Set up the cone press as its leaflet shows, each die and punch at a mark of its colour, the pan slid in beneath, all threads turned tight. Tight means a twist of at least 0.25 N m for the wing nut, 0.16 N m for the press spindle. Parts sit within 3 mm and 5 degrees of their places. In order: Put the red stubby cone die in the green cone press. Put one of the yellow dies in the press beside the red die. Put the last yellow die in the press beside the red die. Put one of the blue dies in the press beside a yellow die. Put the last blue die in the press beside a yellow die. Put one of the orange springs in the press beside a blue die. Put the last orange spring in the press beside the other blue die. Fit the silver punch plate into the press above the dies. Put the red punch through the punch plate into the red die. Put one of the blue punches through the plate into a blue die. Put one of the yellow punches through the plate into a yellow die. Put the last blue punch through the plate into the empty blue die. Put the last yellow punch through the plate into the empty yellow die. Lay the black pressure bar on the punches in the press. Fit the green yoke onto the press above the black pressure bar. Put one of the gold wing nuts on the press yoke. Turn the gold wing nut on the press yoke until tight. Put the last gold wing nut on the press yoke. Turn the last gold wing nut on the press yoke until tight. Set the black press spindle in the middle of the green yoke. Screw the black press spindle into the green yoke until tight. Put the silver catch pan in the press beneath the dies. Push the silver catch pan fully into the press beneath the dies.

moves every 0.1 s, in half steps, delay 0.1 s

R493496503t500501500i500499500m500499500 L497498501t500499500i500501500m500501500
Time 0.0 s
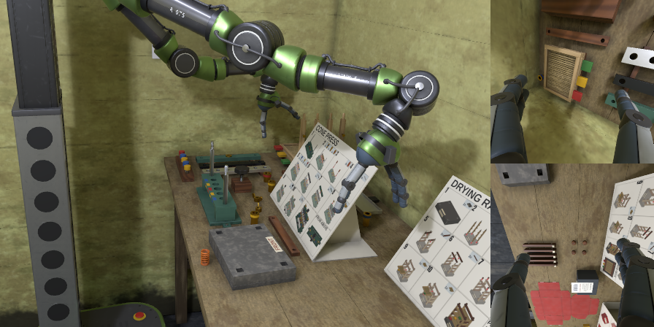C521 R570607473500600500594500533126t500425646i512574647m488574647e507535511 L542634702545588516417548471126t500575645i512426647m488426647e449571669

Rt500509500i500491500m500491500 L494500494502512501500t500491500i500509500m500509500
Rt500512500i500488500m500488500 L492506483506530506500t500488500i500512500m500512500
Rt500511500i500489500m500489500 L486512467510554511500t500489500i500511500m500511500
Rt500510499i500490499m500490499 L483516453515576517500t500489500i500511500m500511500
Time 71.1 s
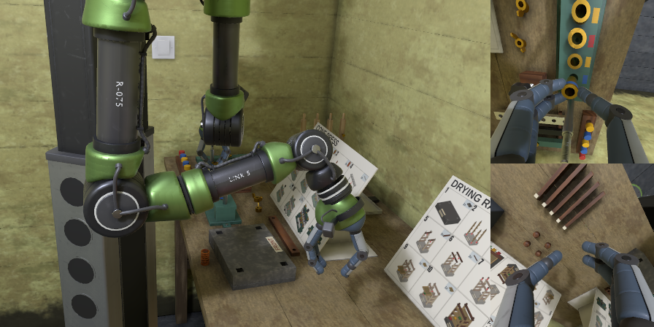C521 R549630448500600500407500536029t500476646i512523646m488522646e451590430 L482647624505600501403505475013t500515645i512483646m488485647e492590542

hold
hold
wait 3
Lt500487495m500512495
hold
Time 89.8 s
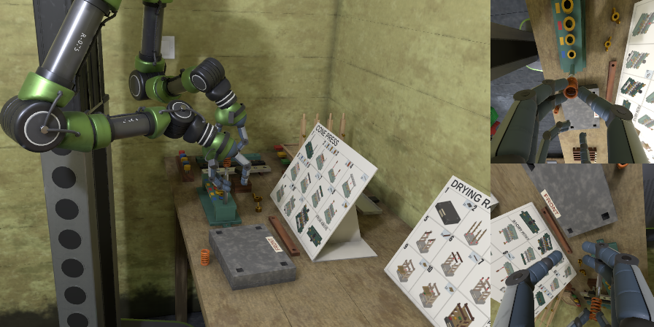C521 R500630545538591518408536513029t500476646i512523646m488523646e399574481 L494622579497600498600503507012t500515645i512486646m488486646e425587644

L499514502
L500514500i500515494m500511496
L500514500
L500516500
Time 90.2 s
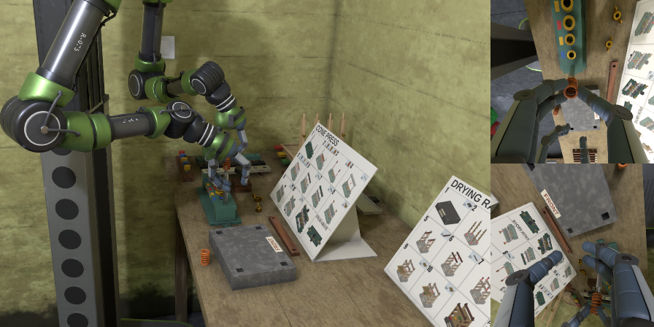C521 R500630545538591518408536513029t500476646i512523646m488523646e399574481 L494624580497600498600503507012t500515645i512486646m488486646e424587644

L499516502
L499516502
L500514500
L500514500
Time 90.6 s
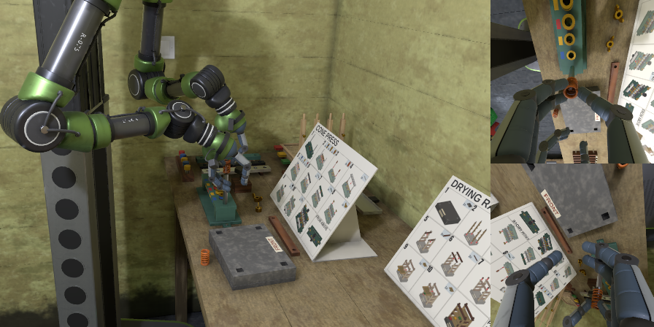C521 R500630545538591518408536513029t500476646i512523646m488523646e399574481 L494627580497600498600503507012t500515645i512486646m488486646e424587645

L500514500
L500514500
hold
hold
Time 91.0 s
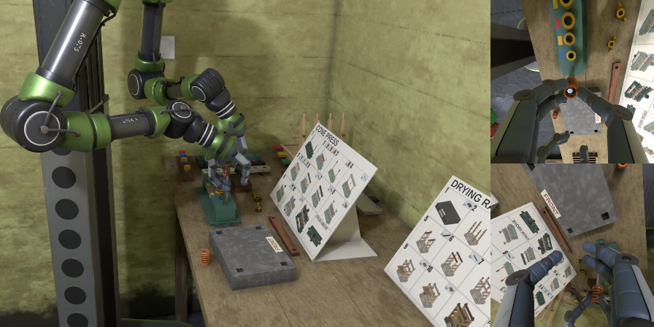C521 R500630545538591518408536513029t500476646i512523646m488523646e399574481 L494630579497600498600503507012t500515645i512486646m488486646e424587645

hold
hold
L499528502
L499558502
L499584502
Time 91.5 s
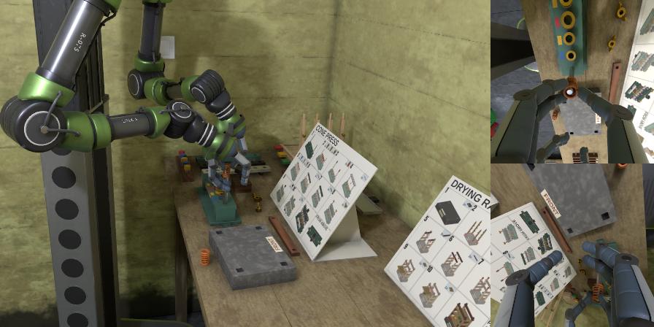C521 R500630545538591518408536513029t500476646i512523646m488523646e399574481 L494630579497600497600503507012t500515645i512486646m488486646e424587645

L500596500
L500596500
L501588503
L501562503
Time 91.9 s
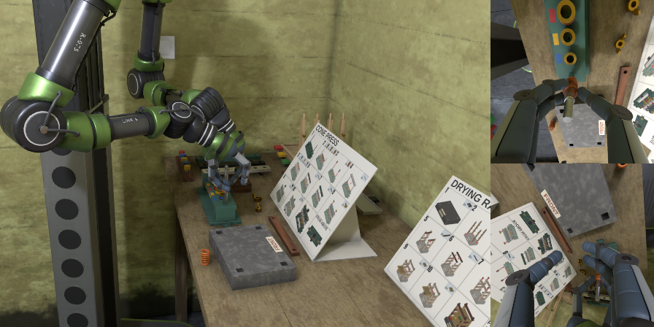C521 R500630545538591518408536513029t500476646i512523646m488523646e399574481 L494644579497600498600503507012t500515645i512486646m488486646e423587646

hold
hold
hold
hold
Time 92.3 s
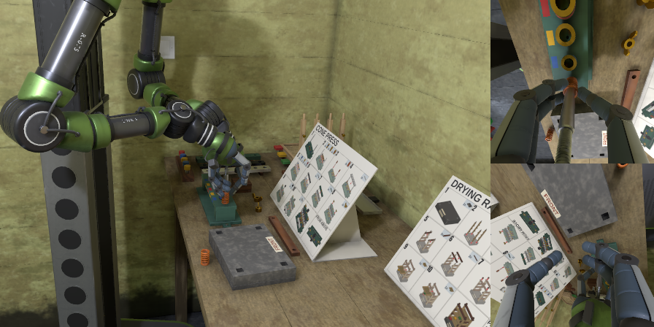C521 R500630545538591518408536513029t500476646i512523646m488523646e399574481 L494652579497600498600503507012t500515645i512486646m488486646e424587646

hold
R515480488500506500500 Lt500491497i500511495m500509497
R532456473500512500500 Lt500497499i500504499m500503499
R553428456500520500500 Lt500501500i500499500m500499500
R568408444498526499500 L499500502t500502500i500498500m500498500
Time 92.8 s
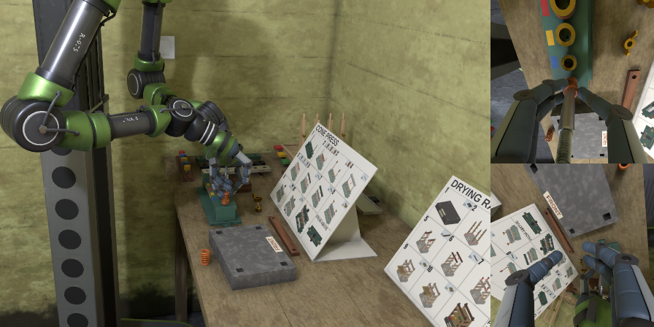C521 R502628544539591517408536516029t500476646i512523646m488523646e398574483 L494652579497600498600503507013t500515645i512485646m488486647e423587646

R576394435498530499500 Lt500503500i500497500m500497500
R582388429498532499500 Lt500504500i500496500m500496500
R582388429498532499500 Lt500513500i500487499m500486499
R579392430497532501500 L500500500t500515501i500485500m500482500
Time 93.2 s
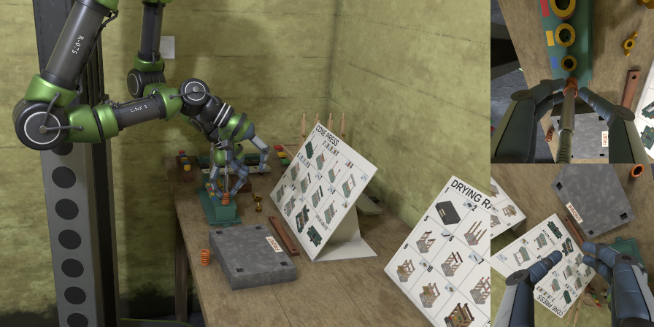C521 R513613534541591511411537529029t500476646i512523646m488523646e397579496 L494652580497600498600503507019t500519645i512482647m488482647e423587646

R566406438497526501500 Lm500487500
R553424451499522502500
R532452469500514500500
hold
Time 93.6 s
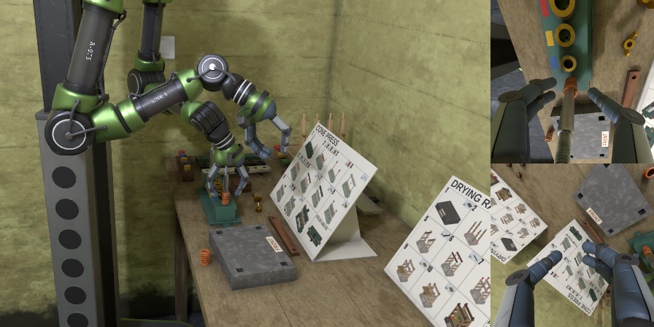C521 R524598524542591504417536541029t500476646i512523646m488523646e409585508 L494652580497600498600503507048t500533646i512468647m488467647e423587646

hold
L497492501
L497468501
L497444493
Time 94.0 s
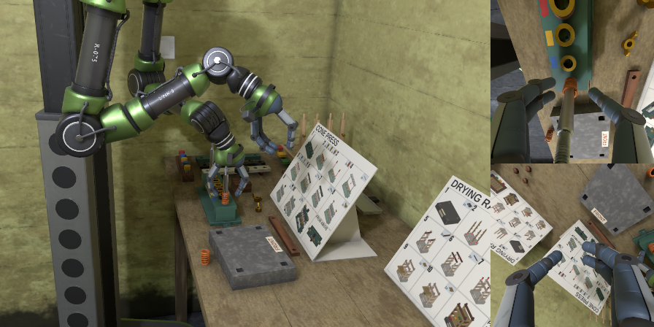C521 R526595522542591503418536544029t500476646i512523646m488523646e412586509 L494652579497600498600503507049t500533646i512467647m488467647e423587646

L496440459500504500500
L491452415500510500500
L485474376500520500500
L480492351500532500500
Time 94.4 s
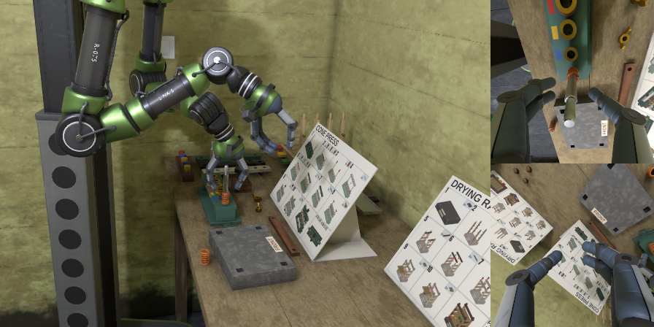C521 R526594522542591503418537544029t500476646i512523646m488523646e412586509 L494644575498600497600503505049t500533646i512467647m488467647e426587644

L475506341501544498500
L471514336501556498500
L467520338499570497500
L465526341499582497500
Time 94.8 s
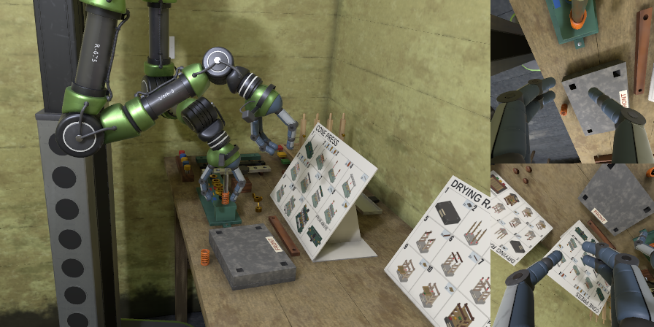C521 R526595522542591503418537544029t500476646i512523646m488523646e412586509 L491644551498600499599502485049t500533646i512467647m488467647e437590632

L465532351499590497500
L468538365499590497500
L477550404498570496500
L485558442497544498500
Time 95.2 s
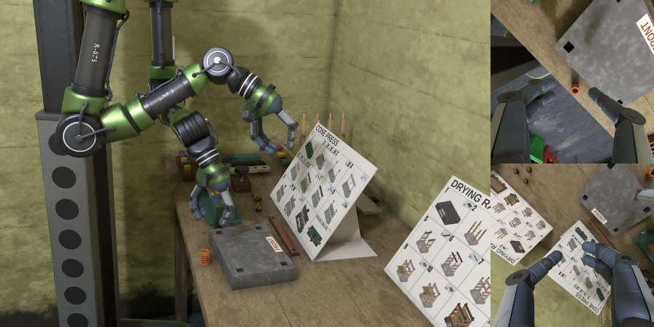C521 R526595522542591503418537544029t500476646i512523646m488523646e412586509 L485649528499600501582501443049t500533646i512467647m488467647e442590618

L492548476
R498498503
hold
hold
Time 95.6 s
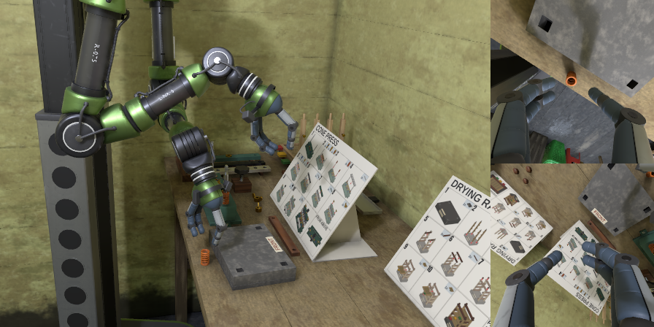C521 R526595522542591503418537544029t500476646i512523646m488523646e412586509 L484656520500600500570500429049t500533646i512467647m488467647e444589614

hold
hold
hold
L499500502
hold
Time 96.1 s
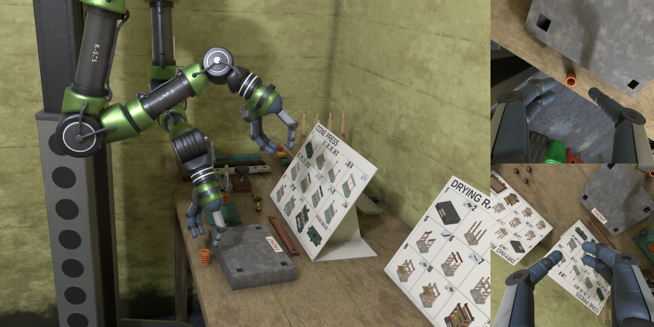C521 R526595522542591503418537544029t500476646i512523646m488523646e412586509 L484657520500600500570500429049t500533646i512467647m488467647e444589614

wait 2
L497522501500502500500t500495500i500504500m500504500
L496544500t500494500i500505500m500505500
L496560500i500505500m500505500
L498558499t500494500i500505500m500505500
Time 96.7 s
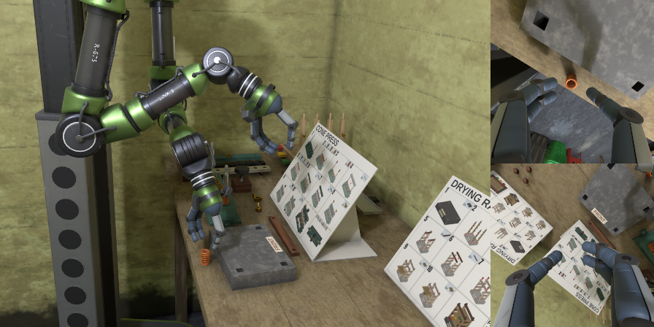C521 R526595522542591503418537544029t500476646i512523646m488523646e412586509 L484661520500600500569500428042t500529646i512470647m488470647e444589613

L498542499t500494500i500505500m500505500
L499522502t500494500i500505500m500505500
Lt500494500i500505500m500505500
Lt500494500i500505500m500505500
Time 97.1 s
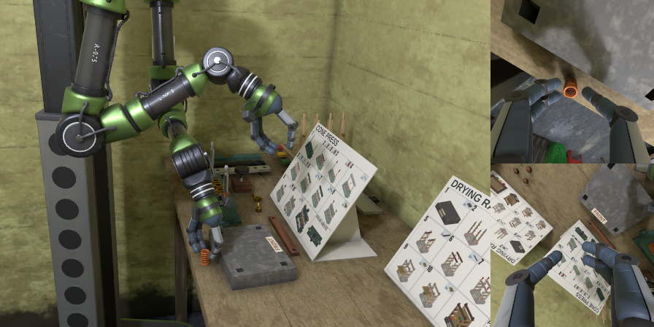C521 R526595522542591503418537544029t500476646i512523646m488523646e412586509 L483667520500600500569500428030t500523646i512476647m488476647e445589611

Lt500494500i500505500m500505500
Lt500494500i500505500m500505500
Lt500494500i500505500m500505500
Lt500494500i500505500m500505500
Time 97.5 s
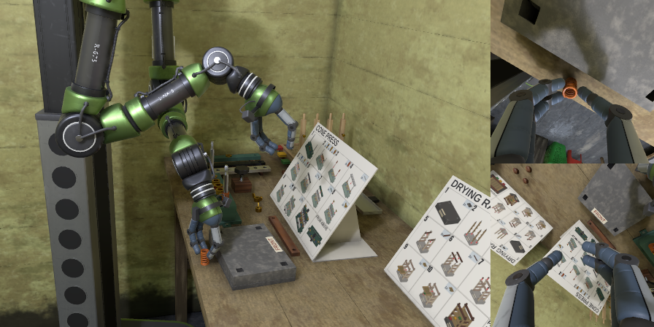C521 R526595522542591503418537544029t500476646i512523646m488523646e412586509 L483667520500600500569500428017t500516646i512481647m488481647e445589612

Lt500499499i500505500m500501500
Lt500493497i500504498m500505498
Lt500487494i500508497m500509497
Lt500485493i500509496m500511496
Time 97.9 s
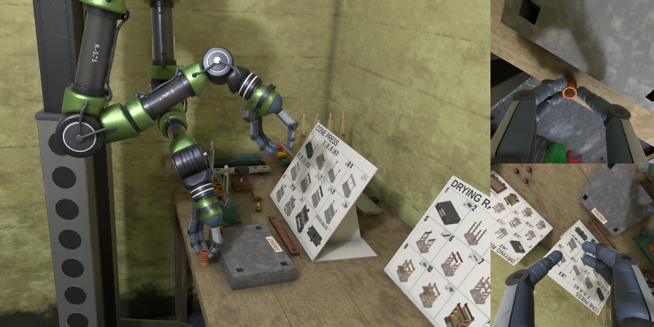C521 R526595522542591503418537544029t500476646i512523646m488523646e412586509 L483667520500600500569500428014t500514646i512484647m488482647e444589612

Lt500488495i500507497m500509497
Lm500510496
Lt500490496i500508497
Lm500511496
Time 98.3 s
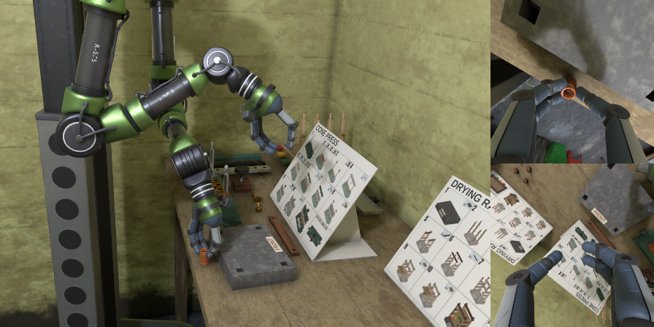C521 R526595522542591503418537544029t500476646i512523646m488523646e412586509 L483667520500600500569500428012t500512645i512484646m488482647e444589612

L499494502t500489495
L499470502i500509497
L497438505500498500500m500512496
L492408523502490501500t500488495
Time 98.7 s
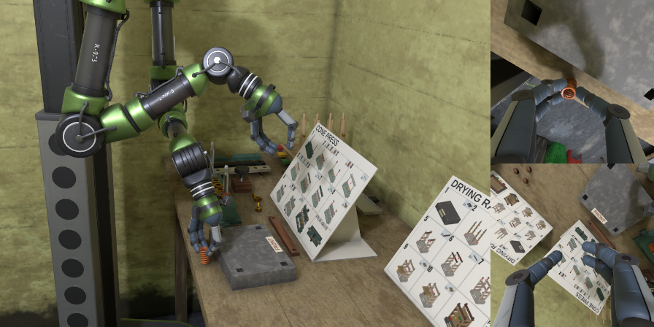C521 R526595522542591503418537544029t500476646i512523646m488523646e412586509 L484665520500600500569500428012t500512645i512484646m488482647e444589612

L483392551504480505500
L472406591506464509500t500487494i500511496m500514495
L463428624510450511500t500486494
L459450648510440514500
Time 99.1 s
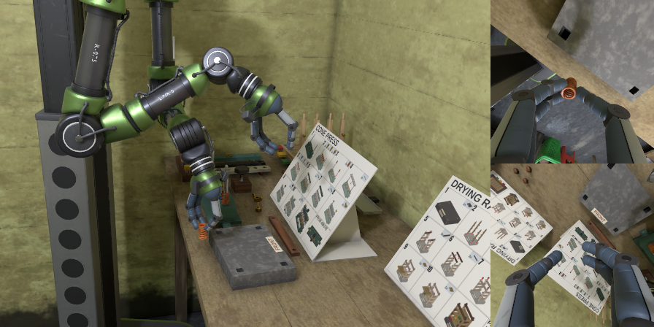C521 R526595522542591503418536544029t500476646i512523646m488523646e412586509 L481650528497600501577503437012t500512645i512484646m488482647e442590619

L460458658512434515500
L464460662510430514500
L470458664511426512500
L474456665511422509500
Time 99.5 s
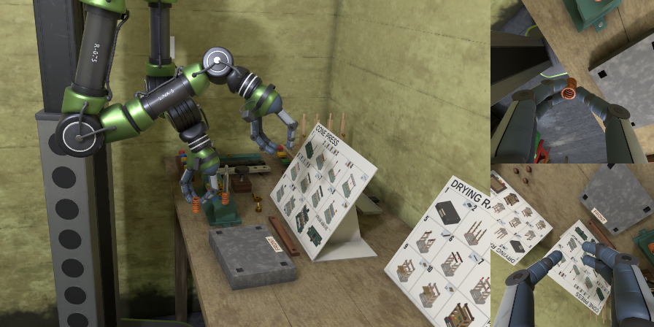C521 R526594522542591503418537544029t500476646i512523646m488523646e412586509 L475644552489599503594512467012t500512645i512484646m488482647e437590635

L480454663509420508500
L480450663508416505500
L483446663508414505500
L482440660509408501500
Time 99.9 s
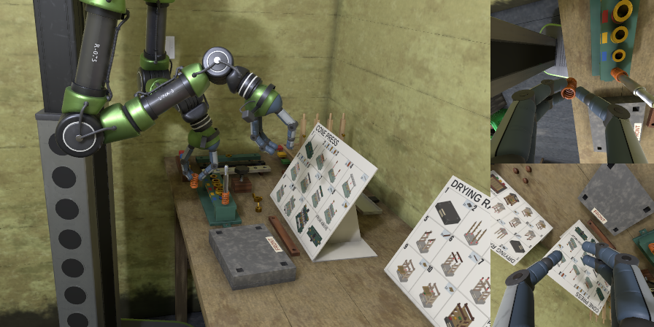C521 R526594522542591503418537544029t500476646i512523646m488523646e412586509 L472636577483599501598516509012t500512645i512484646m488482647e428586651

L485436659510406499500
L490434655509402497500
L495434652509398494500
L508436646508398491500
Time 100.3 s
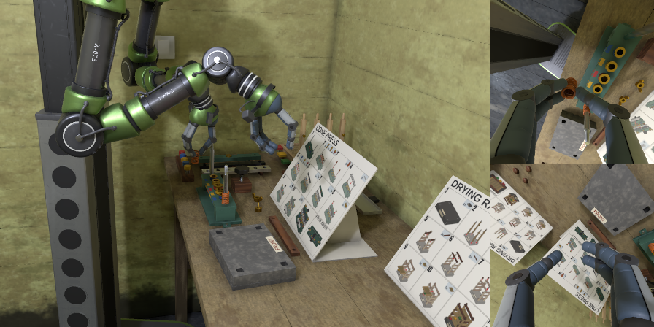C521 R526594522542591503418537544029t500476646i512523646m488523646e412586509 L470625605485599495577515562012t500512645i512484646m488482647e410578661

L522440638510396488500
L540444633511398486500
L548454624511402486500
L545480600510422488500
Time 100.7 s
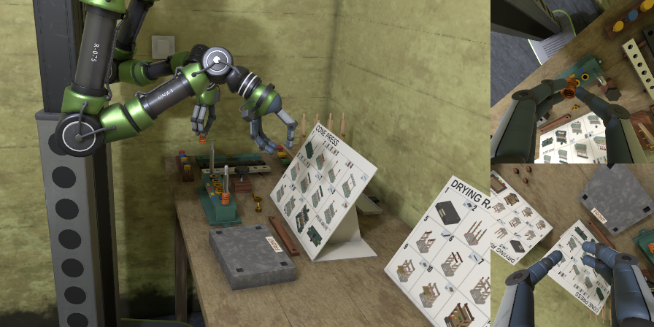C521 R526594522542591503418537544029t500476646i512523646m488523646e412586509 L474617623493600493541509591012t500512645i512484646m488482647e397576651

L535506571508446491500
L521518542506470494500
L512514522
hold
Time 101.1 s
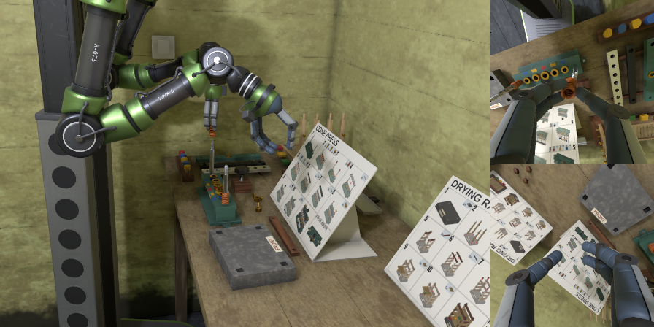C521 R526594522542591503418537544029t500476646i512523646m488523646e412586509 L480617634499600495513505599012t500512645i512484646m488482647e395579635

hold
hold
Lt500487495m500515494
hold
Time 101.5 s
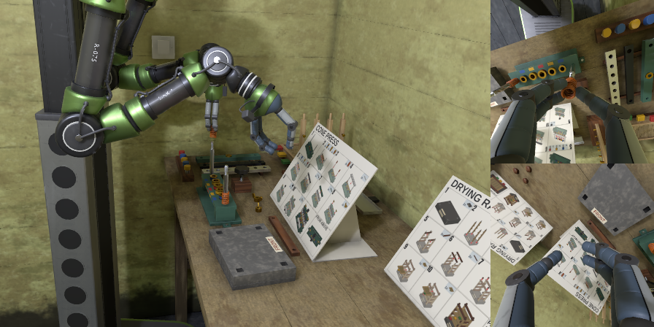C521 R526594522542591503418537544029t500476646i512523646m488523646e412586509 L480617634500600496512504599012t500512645i512484646m488482647e396579634

hold
hold
hold
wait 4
L493506503498498499500
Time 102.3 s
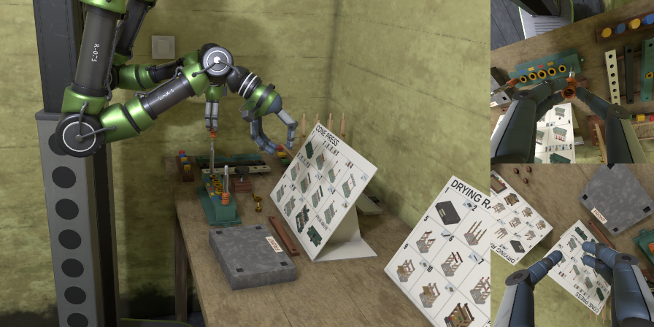C521 R526594522542591503418537544029t500476646i512523646m488523646e412586509 L480617634500600496512504599012t500513645i512485646m488483646e396579634

L490512505496496495500
hold
hold
L497502501
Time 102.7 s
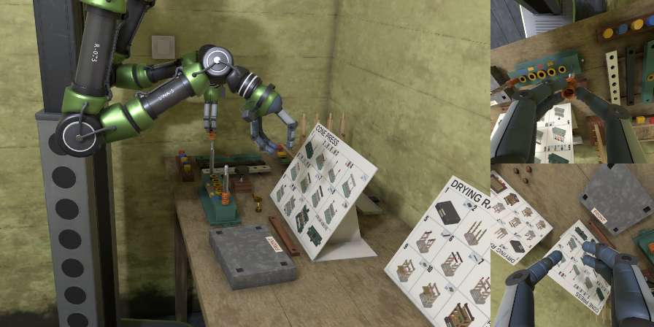C521 R526594522542591503418537544029t500476646i512523646m488523646e412586509 L479619635502600495510505599012t500513645i512485646m488483646e393578634

hold
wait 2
L500504500
L500510500
L500514500
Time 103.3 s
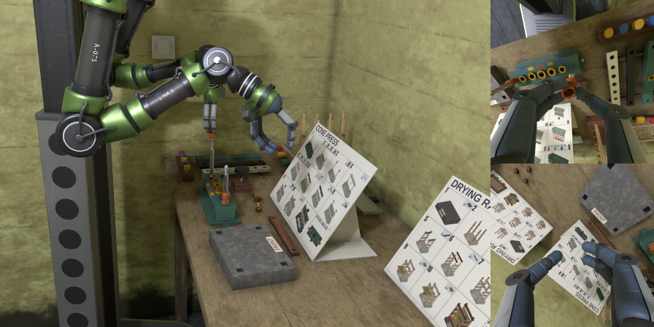C521 R526594522542591503418537544029t500476646i512523646m488523646e412586509 L479619635502600494510505599012t500513645i512485646m488483646e392577634

L500514500
L500514500
L500514500
L498516499
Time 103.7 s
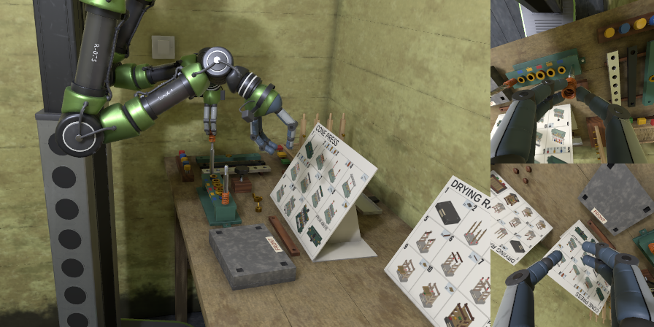C521 R526594522542591503418537544029t500476646i512523646m488523646e412586509 L479621635502600494510505599012t500513645i512485646m488483646e392577634

L497516501
L497516501
L500516500
L500516500
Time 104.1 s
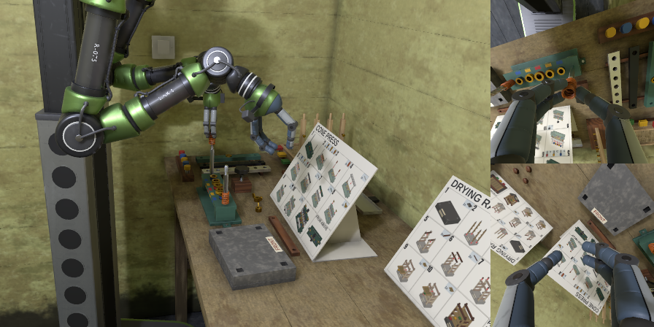C521 R526594522542591503418537544029t500476646i512523646m488523646e412586509 L479624635502600494510505599012t500513645i512485646m488483646e392577634

L500516500
L500514500
L500514500
L500514500
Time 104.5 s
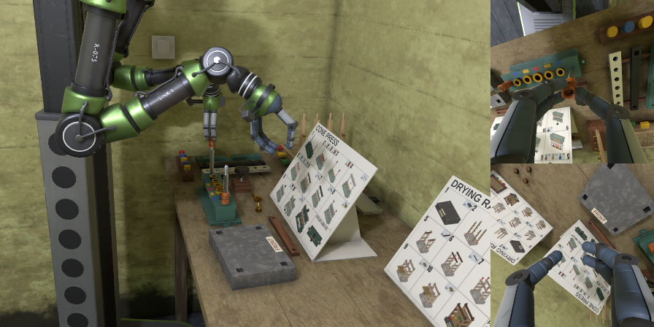C521 R526594522542591503418537544029t500476646i512523646m488523646e412586509 L479627635502600494510505599012t500513645i512485646m488483646e391577634

L500514500
L498512499
hold
hold
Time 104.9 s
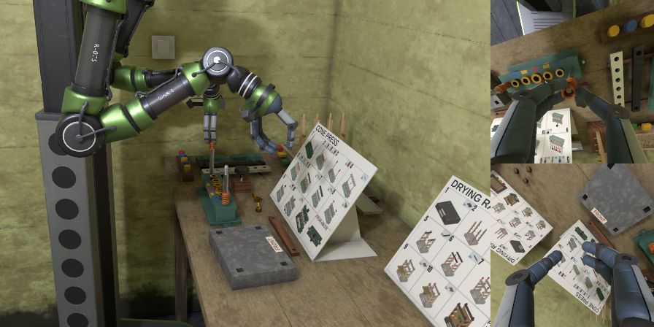C521 R526594522542591503418537544029t500476646i512523646m488523646e412586509 L479629635502600494510505599012t500513645i512485646m488483646e391577634

hold
hold
L500528500
L500556500
L499584502
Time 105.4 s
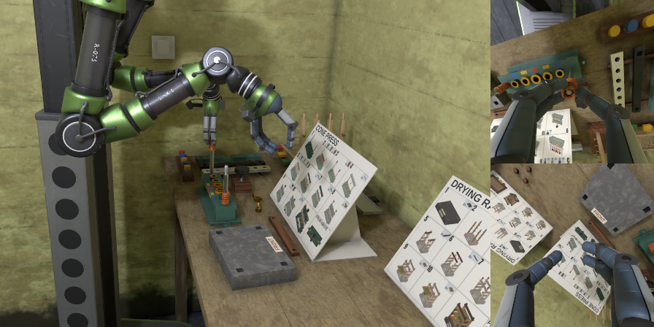C521 R526594522542591503418537544029t500476646i512523646m488523646e412586509 L479630635502600494510505599012t500513645i512485646m488483646e391576634

L499596502
L499596502
L497588501
L497562501
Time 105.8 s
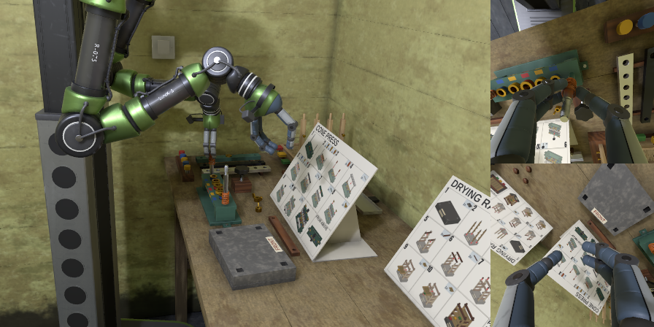C521 R526594522542591503418537544029t500476646i512523646m488523646e412586509 L479644635502600494510505599011t500513645i512485646m488483646e392577633

hold
hold
hold
hold
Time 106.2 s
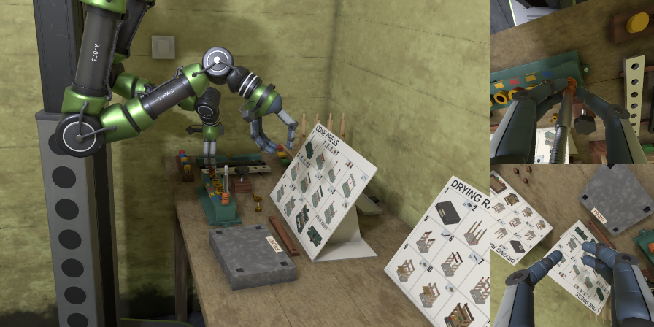C521 R526594522542591503418537544029t500476646i512523646m488523646e412586509 L479651635502600494510505599011t500513645i512485646m488483646e393578633

hold
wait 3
Lt500493498i500505498m500507498
L499494502t500501500i500501500m500501500
L499470502t500501500i500498500m500499500
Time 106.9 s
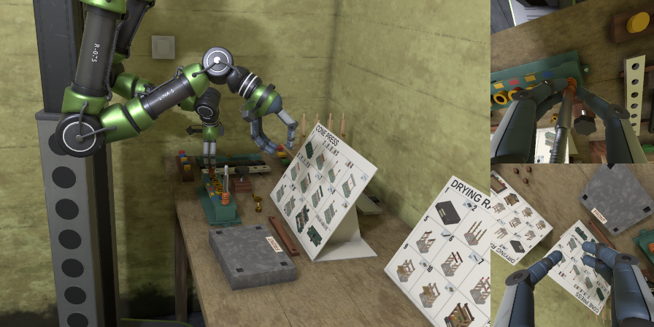C521 R526594522542591503418537544029t500476646i512523646m488523646e412586509 L479651635502600494510505599012t500513645i512485646m488482646e393577633

L499440502t500503500i500497500m500498500
L502412501t500503500i500496500m500497500
L503394502t500511500i500492500m500493500
L509384504t500518500i500485500m500484499
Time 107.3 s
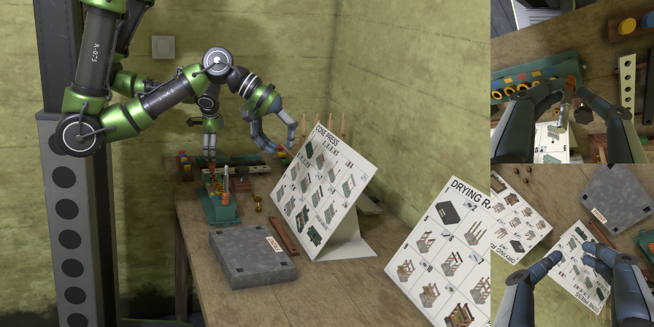C521 R526594522542591503418537544029t500476646i512523646m488523646e412586509 L479642635502600494510505599019t500516646i512481646m488479647e392577633

L518378509499498502500i500488500m500488500
L536370518m500494500
L555368529501496503500
L584382543502496501500
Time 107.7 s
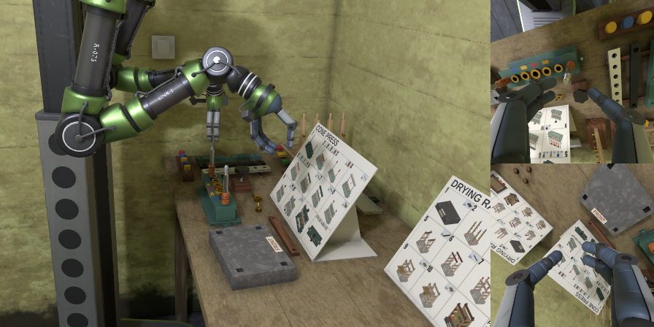C521 R526594522542591503418537544029t500476646i512523646m488523646e412586509 L483623637502600494509506599048t500533646i512468646m488467647e394578631

L609406556502494501500
L630440568502494501500
L640474574502494501500
L645504577502494501500
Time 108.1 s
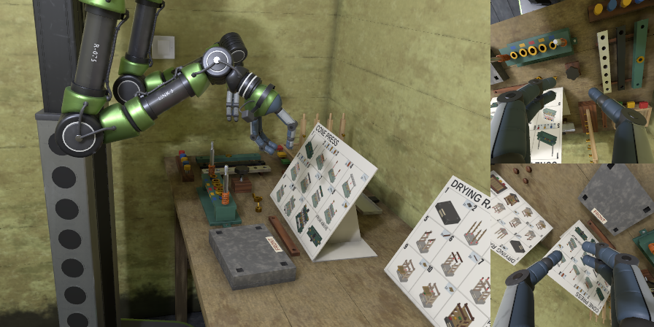C521 R526594522542591503418537544029t500476646i512523646m488523646e412586509 L500609645502600495506505600048t500534646i512468646m488468647e416587625

L644526579502492501500
L642540578503492499500
L635552575503492499500
L592568567503490499500
